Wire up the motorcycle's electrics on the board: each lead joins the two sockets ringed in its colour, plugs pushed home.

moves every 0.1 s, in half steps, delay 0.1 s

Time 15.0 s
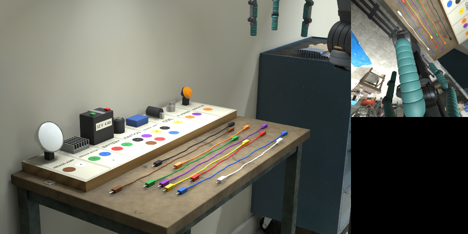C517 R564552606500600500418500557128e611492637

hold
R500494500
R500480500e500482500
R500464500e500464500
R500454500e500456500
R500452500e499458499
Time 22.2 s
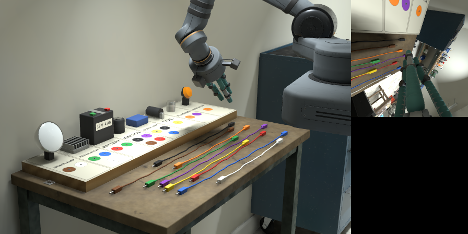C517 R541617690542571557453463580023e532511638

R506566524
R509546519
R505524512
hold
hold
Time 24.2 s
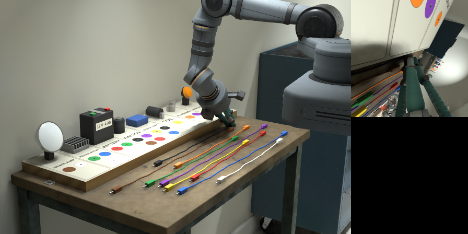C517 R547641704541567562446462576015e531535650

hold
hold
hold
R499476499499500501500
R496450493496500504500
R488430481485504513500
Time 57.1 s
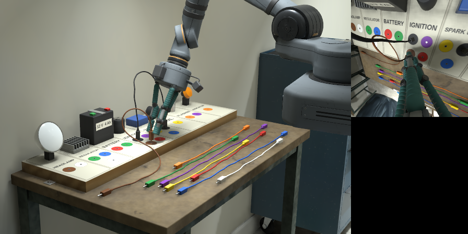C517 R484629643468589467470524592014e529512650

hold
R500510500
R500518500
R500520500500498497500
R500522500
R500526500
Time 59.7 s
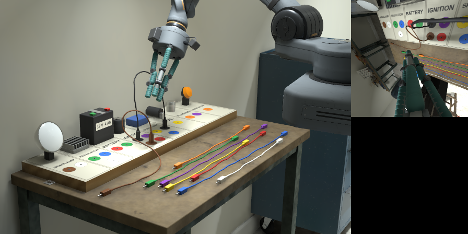C517 R484600633473577442489558581022e534503647

R461544393461518486500
R463554396461518486500
R463564402461518486500
R465570410464516487500
R470568422475512490500
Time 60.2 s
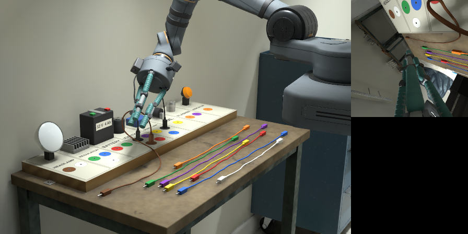C517 R473612604471555421509583555022e518521645

R476564431486508496500
R480552445494504500500
R485538459
R493520480
hold
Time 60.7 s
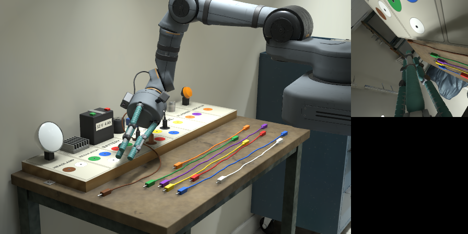C517 R466627587469545416516589542022e507539639

hold
hold
R494506487500508500500
R488512471500516500500
R487518461500522500500
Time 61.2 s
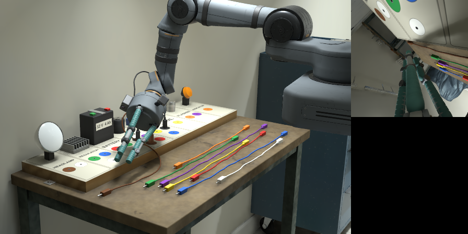C517 R466628586467545417517589542022e507539638

R487520458501526501500
R485522459503530500500
R485524462501528499500
R484528466501522499500
R482532468500514500500
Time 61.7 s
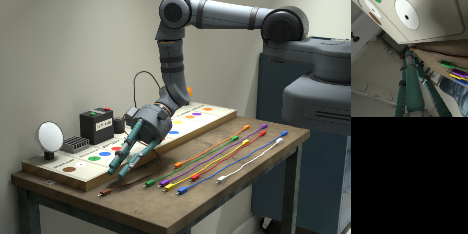C517 R462634575449546427526589537022e501541628

R485530474
R488526481500502500500
R494518490
R498512494500500500477
hold
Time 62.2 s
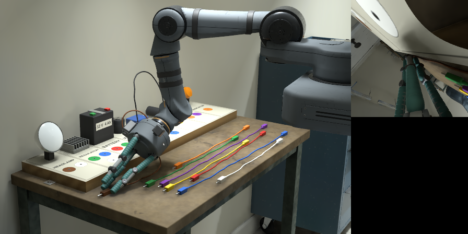C517 R458641569444546431529589536022e497549620

R499506499
R500504497501500499500
hold
hold
hold
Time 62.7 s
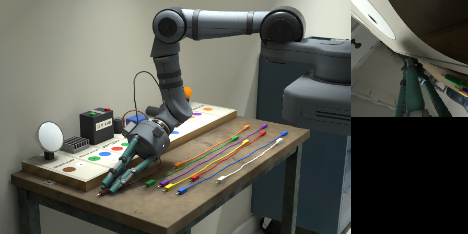C517 R458641569443546431528589536015e497549620

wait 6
R500502497
hold
hold
hold
hold
hold
R500480497503498497500
R500456497506494492500
R497438497514482482500
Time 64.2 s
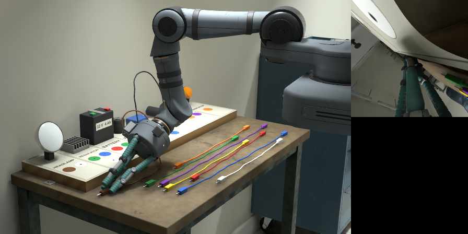C517 R458640569444546431529589536014e497547620

R494434500524472476500
R490436504531466475500
R487436504535464477500
R487436504537462481500
R488440505539460487500
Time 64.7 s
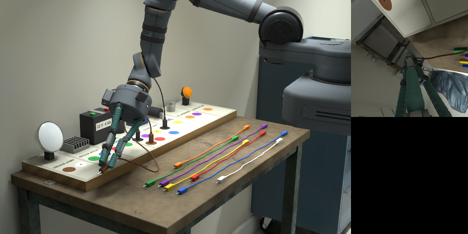C517 R457623568472570434533572562014e501518611

R486452515542460490500
R480464523543460494500
R471478528544462498500
R466490528544462501500
R463496522547464504500
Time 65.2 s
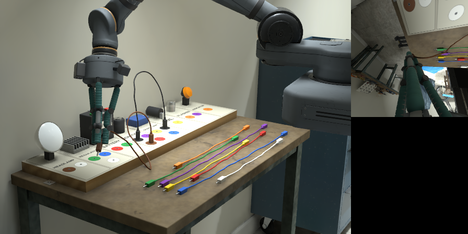C517 R452611572498591459509541591014e501510597

R465496518548466508500
R468498515548468511500
R472500514548468511500
R474502513550470511500
R474502513553472514500
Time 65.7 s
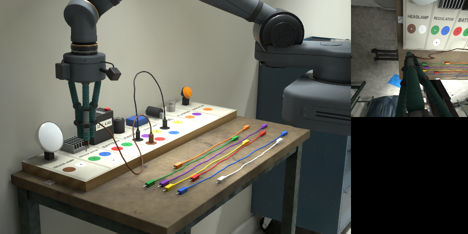C517 R444610577498600499478500598014e498512580

R474506513552476516500
R472510514549478516500
R464524526535484512500
R460536533519492507500
R471542528
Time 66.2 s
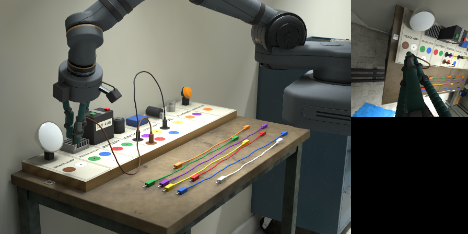C517 R436613580482591538462458582014e498515564

R488536513
R500520503
R501506499
hold
hold
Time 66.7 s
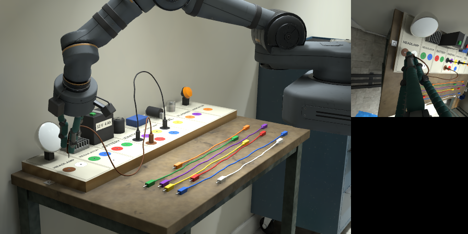C517 R432620584481589540462455581014e495522565

hold
hold
R500502500
R500508503501500499500
R497516505
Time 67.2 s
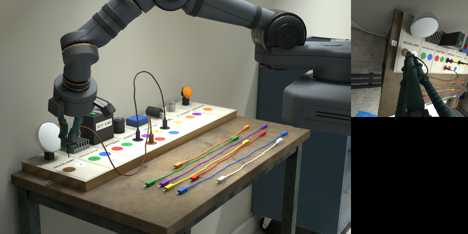C517 R432620584481590540462455581014e494522565

R497522503501500499500
R499526501
R500524500
R500520500
R500516500
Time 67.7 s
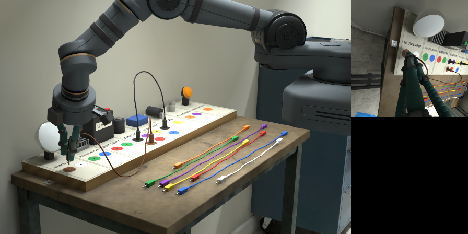C517 R432626585482589541461455580014e493527564

R500512500
R500512500
R500512500
R500508500
hold
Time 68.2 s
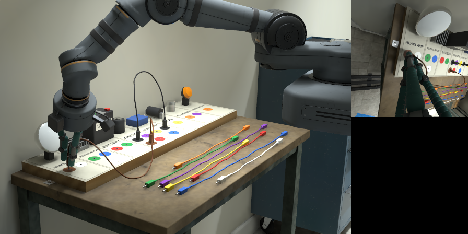C517 R432629585482589541461455580014e492529564

hold
hold
hold
R500510500
R501516499499498499500
R500520500
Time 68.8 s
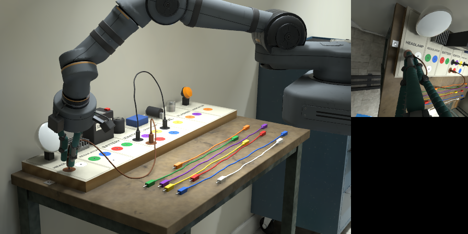C517 R432630585482589541461455580014e492530564

R501522501
R501524501
R501526501
hold
hold
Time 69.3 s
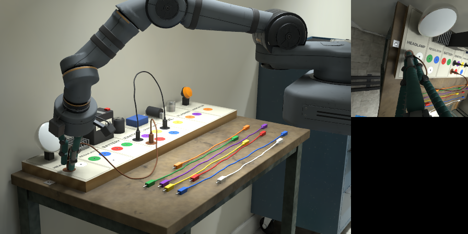C517 R432632584481589542461454580014e492532564

R501508501
R501498501497500497510
R501498501497500497509
hold
hold
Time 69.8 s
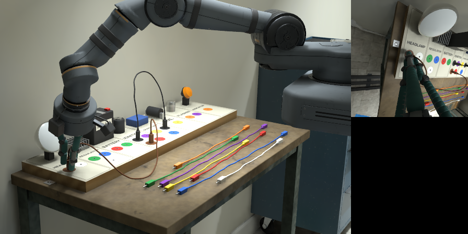C517 R432631585482589541460455580019e492531564

hold
hold
R502472493
R506440486
R514406482501500499500
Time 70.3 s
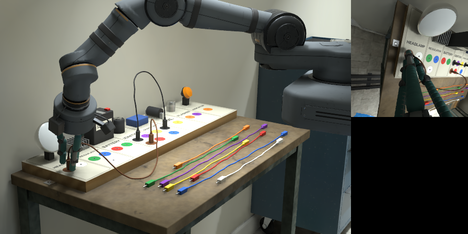C517 R432630584482590541460456580023e492529564

R525390486504502496500
R546394507508504491500
R569412532509506486500
R586442557511506482500
R598468574513506478500
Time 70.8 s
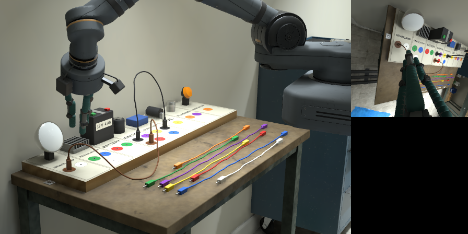C517 R442604584487589545459454579023e501510564

R603486582514508477500
R600496585515508478500
R600502585515508478500
R601506587515506478500
R601510587514506480500
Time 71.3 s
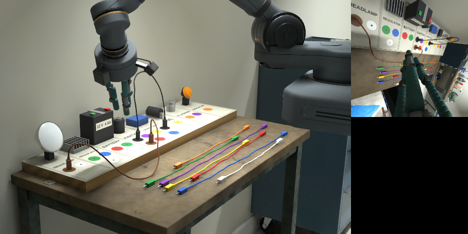C517 R468600605505583555455453576023e508500573

R601512587514508480500
R598516586513508478500
R597520585514508477500
R596522583514506480500
R596526583514506480500
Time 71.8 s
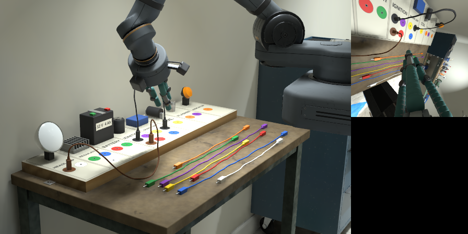C517 R494603628523574564451453573023e508499583

R593530583514506480500
R593534583514506480500
R590538580512506481500
R589542579512506481500
R587548580512506481500
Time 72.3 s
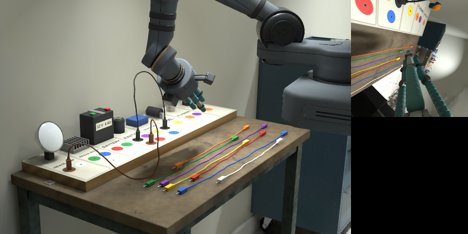C517 R519612650539559570446454570023e502510597

R586552579512506481500
R582558577509504486500
R577560574506502492500
R570558569504500496500
R556554560
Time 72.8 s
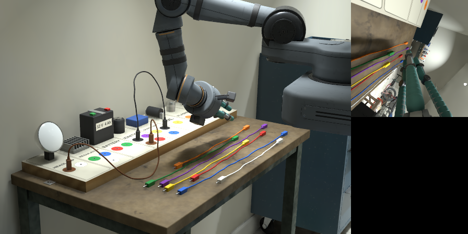C517 R542626671551546573442455568023e499534618

R541546546
R526534533
R512518516
R502506506
hold
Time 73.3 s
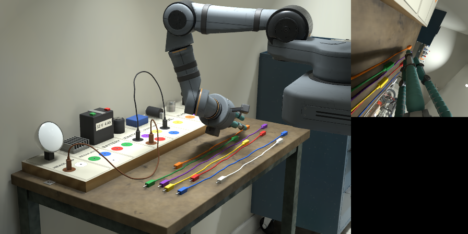C517 R552636682551545574442455568023e504546631

hold
R509502519
R518504535499498499500
R526508547497496500500
R524512548499496501500
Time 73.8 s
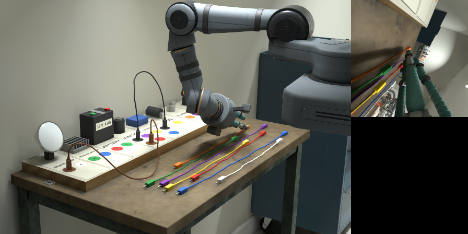C517 R554637686551545574441455568023e507546635

R519518537
R511520525
R504516513
R504510504500498500477
R501506501
